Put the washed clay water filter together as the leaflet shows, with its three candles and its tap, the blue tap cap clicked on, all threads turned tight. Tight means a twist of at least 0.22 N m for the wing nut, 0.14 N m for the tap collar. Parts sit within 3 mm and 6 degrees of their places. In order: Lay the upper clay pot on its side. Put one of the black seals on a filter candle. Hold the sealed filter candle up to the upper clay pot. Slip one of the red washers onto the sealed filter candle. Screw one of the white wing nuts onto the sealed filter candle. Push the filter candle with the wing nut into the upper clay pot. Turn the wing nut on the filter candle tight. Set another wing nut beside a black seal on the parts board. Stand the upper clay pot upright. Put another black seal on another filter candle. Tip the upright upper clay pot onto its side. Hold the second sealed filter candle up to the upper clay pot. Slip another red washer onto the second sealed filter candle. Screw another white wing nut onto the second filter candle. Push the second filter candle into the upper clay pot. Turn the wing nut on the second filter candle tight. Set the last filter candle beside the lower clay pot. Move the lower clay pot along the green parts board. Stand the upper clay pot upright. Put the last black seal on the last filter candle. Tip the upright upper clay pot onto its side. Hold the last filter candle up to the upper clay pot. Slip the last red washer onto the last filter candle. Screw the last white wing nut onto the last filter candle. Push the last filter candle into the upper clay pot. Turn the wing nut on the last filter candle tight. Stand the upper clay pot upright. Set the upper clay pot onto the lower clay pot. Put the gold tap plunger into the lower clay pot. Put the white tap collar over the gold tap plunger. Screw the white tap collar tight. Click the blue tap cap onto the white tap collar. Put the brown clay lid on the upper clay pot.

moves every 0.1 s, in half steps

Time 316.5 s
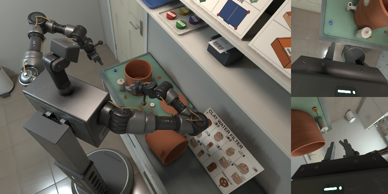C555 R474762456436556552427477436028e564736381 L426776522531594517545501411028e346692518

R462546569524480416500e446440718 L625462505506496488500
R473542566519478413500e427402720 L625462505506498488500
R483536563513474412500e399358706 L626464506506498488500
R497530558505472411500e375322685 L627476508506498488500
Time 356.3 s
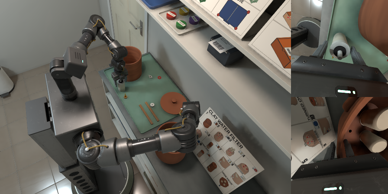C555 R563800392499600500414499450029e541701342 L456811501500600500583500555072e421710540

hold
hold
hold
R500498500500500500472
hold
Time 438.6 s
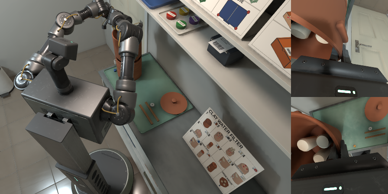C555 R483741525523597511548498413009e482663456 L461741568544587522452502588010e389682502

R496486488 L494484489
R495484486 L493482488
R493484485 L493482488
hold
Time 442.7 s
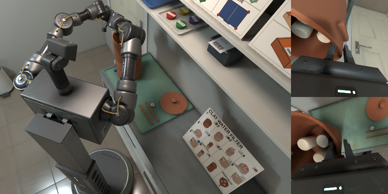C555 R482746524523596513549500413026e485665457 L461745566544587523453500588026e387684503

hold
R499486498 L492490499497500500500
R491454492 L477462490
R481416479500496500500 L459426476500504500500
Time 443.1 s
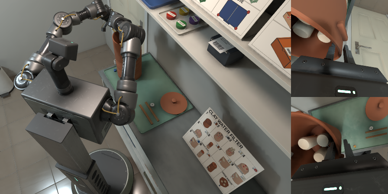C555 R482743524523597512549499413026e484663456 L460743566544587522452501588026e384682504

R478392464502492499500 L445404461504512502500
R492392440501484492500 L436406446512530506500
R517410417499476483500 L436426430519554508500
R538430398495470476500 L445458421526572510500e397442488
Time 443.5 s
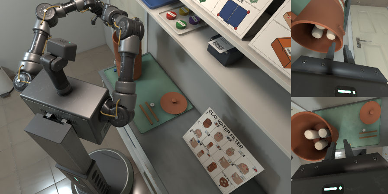C555 R480723513527595515557497418026e485648445 L448726556545587521470493595026e367668503

R550440391492470476500e535420408 L451486417529582511500e403456486
R557448388489468476500 L459512413533586510500
R561454385487468480500 L465528416535586506500
R563462386487466483500 L473542420536586505500
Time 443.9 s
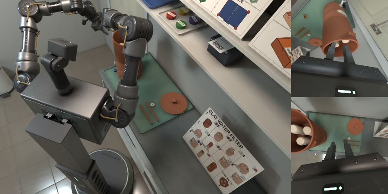C555 R491712491539590518572482433026e494634426 L439726539549586513527470591026e349662500

R567470388485466487500 L481554423538584504500
R570482388484462489500e571472392 L491568423541584501500e461514505
R573494388484460495500e585486387 L497576424543582500500e472518506
R574510390486456501500e604506382 L499582423544582499500e484524512
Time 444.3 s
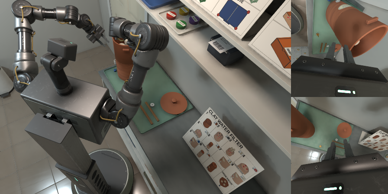C555 R505708469541589520585471456026e509628405 L437739524554584508571450550026e341665501

R572526394487452510500e621530379 L501586423546580497500e495532516
R570544404491450515500e643566385 L507594424549580498500
R564558416493452518500e649598395 L511596426550578497500
R555570430497454520500 L515600428550576497500
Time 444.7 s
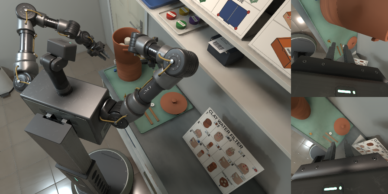C555 R519716449525593526597477489026e537640382 L438757509558581505581443487026e342672505

R545580443501454522500e624638415 L517602427552574495500
R536588452504456522500e613658421 L517606427555574496500e543590533
R531592458506458521500e591666425 L520602427556572497500e544602531
R529600465510460520500e571678428 L522604430556572497500e554606524
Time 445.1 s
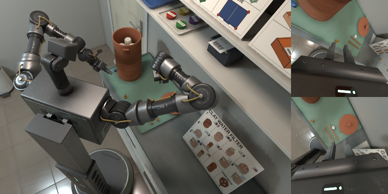C555 R527733439502594533598491520026e560671365 L442778494562579504559458431026e350689512

R525606470512460519500e551682428 L527602434556570497500
R524612472513462517500 L533598444556568497500e560606509
R523620475515462516500 L539592455554566499500
R519606478516468511500 L536572472540548500500e535594496
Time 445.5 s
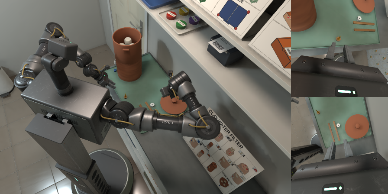C555 R532755434480590539589501545026e566705351 L449798483564577504517491402026e362709514

R514584482514476505500e483578445 L531552488522524499500e526568498
R507552490508486501500 L522532499e516540495
R502522496503494500500 L512518503e512520496
L507510502500500500500
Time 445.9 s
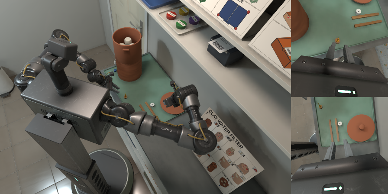C555 R535768431473587542583500555026e564716343 L454806481565576504507500400026e366719513

hold
hold
hold
hold
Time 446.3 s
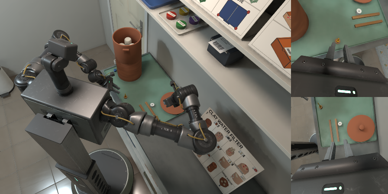C555 R535768431472587542583500555026e564716343 L455807481564576504506500400026e367720513

hold
L500500500
hold
R501500502 L501502502
R501502504 L501504504
R500502507 L502504506
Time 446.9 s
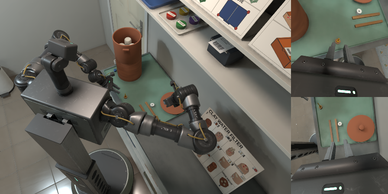C555 R535768432472587542583500555026e564716343 L455807481564576504506500400026e367720513

R499502506
hold
hold
L518520501500500500494
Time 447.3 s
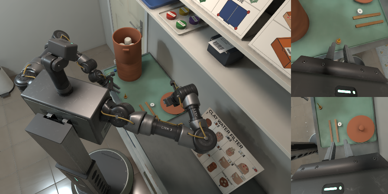C555 R535768433472587542583500555026e564715344 L455807482564576504506500400026e367720513

L538540504
L545552503
L541546504
L531536501
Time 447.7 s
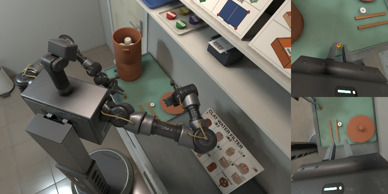C555 R535768432472587542583500555026e564715344 L463816483564576504506500400020e373728510

L520526500500500500500
L510514500
hold
hold
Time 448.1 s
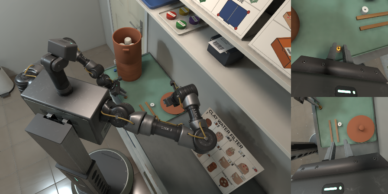C555 R535768432472587542583500555026e564715344 L466820483564577504506500400020e376731509

hold
L498500501500500500480
hold
hold
hold
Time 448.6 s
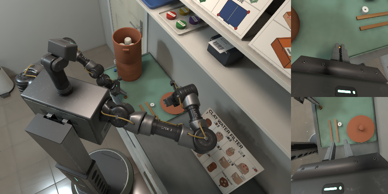C555 R535768432472587542583500555026e564715344 L466820483564577504506500400005e376731509

hold
hold
L500482500
L500448500e505452506
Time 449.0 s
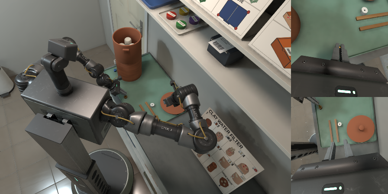C555 R535768432472587542583500555026e564715344 L466819483564577504506500400004e376730509

L500422500
L500412500
L499432498
L500462500
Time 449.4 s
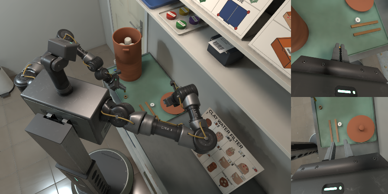C555 R535768432472587542583500555026e564715344 L466802483564576504506500400004e376717511

hold
hold
hold
B500500499
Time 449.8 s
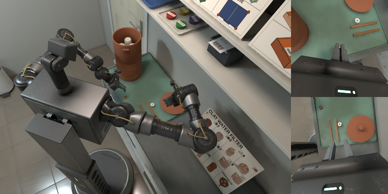C555 R535768432472587542583500555026e564715344 L466802483564577504506500400004e376716511

B500500489
B500500472
B500500455
R504500495 L505498496 B500500444
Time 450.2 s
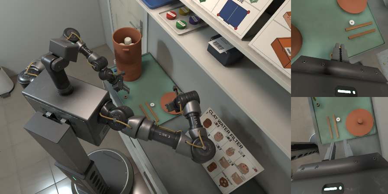C555 R539768420477587544588500547026e561715333 L475802477564576498497500400004e385716513

B500500441
B500500450
L497500500 B500500463
L495500504 B500500482
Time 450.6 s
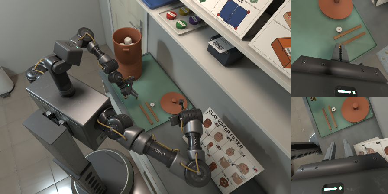C555 R544768401483586547594500535026e552715310 L488802466563577490483500401004e406716515

hold
R498500507 L496500505
hold
hold
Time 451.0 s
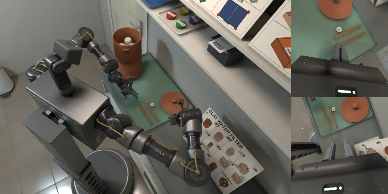C555 R543768402483587547594500535026e552715309 L488802467564576489483500401004e407716515

R500500497
hold
hold
hold
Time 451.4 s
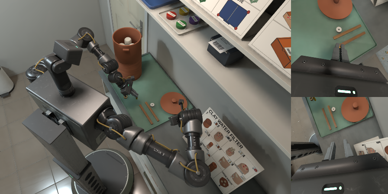C555 R543768402483587547594500535026e552715309 L488802467563577489483500401004e407716515

L483478513500502500500
L464452528
L443426544503504500500
L431414551502508503500
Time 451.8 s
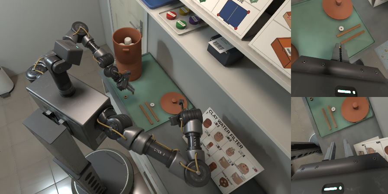C555 R543768402483587547594500535026e552715309 L480792473563577489481501402004e399709519

L424406556501510504500e403406524
L424406556499510506500e397410516
L424406559499512506500e386414509
L422408560499514506500e380422501
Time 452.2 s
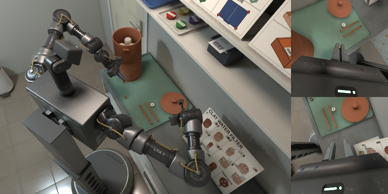C555 R543768402483587547594500535026e552715309 L465773484560579484474501403004e377691522

L420416564499516508500
L420422569497516510500
L420432579496516508500
L421446588496516505500e404476483
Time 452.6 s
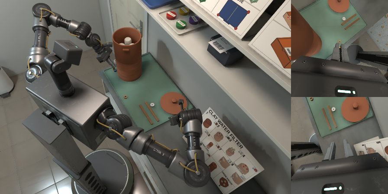C555 R543768402483587547594500535026e552715309 L448758498554581477464498407004e354680520

L427466602496516505500
L431488611497516502500
L442514615497514500500e467532503
L452534618497510500500e487540510
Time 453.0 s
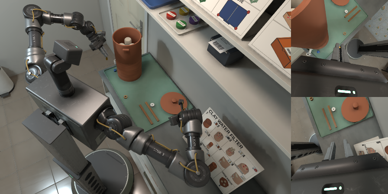C555 R543768402483587547594500535026e552715309 L435757520550581470454495411004e342681518

L462550618499508498500e509544515
L469558614500506497500e522548519
L477568611501504494500
L482572607501504494500
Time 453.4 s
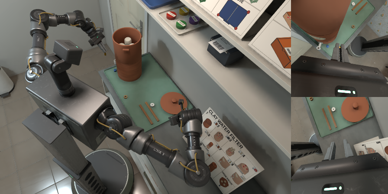C555 R543768402483587547594500535026e552715309 L428769543551579467450496413004e345691522

L488578605502502493500
L491578600504502495500
L496576586502500496500
L501574577502500496500
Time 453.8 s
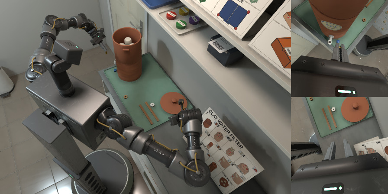C555 R543768402483587547594500535026e552715309 L426784562554577466449498414004e358702525

L506572564502500496500
L514568547502500496500
L520558523
L526548500502500499500
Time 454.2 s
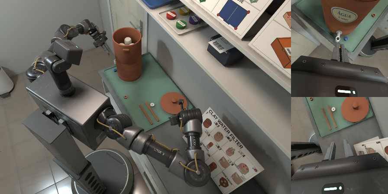C555 R543768402483587547594500535026e552715309 L429796570555576467448500414004e373718525

L524530492
L515518491
L508506497
hold
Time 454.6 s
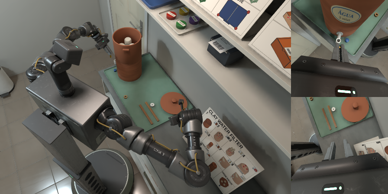C555 R543768402483587547594500535026e552715309 L432799568555577467448500414004e375722524

hold
hold
L499500498
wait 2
L500500500
hold
L515500491
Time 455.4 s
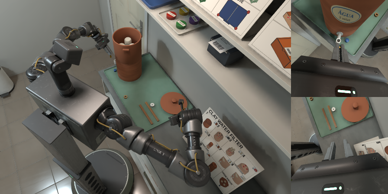C555 R543768402483587547594500535026e552715309 L432800568555577467448500414004e375722525

L543498477
L552504473
L540518480
L520522490
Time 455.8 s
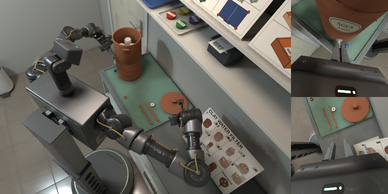C555 R543768402483587547594500535026e552715309 L440801564555577467448500415004e378722524

L506514498
hold
hold
hold
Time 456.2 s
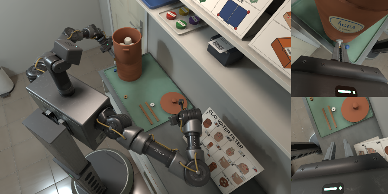C555 R543768402483587547594500535026e552715309 L441803564555576467448500414004e379723524

hold
L500502500
L499506498
L499506498
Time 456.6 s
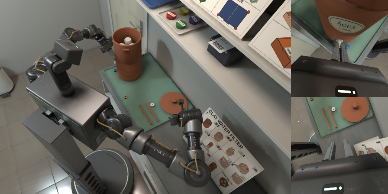C555 R543768402483587547594500535026e552715309 L441803564555577467448500414004e379723524

L499504498
L502504499
L502504499
L500506500
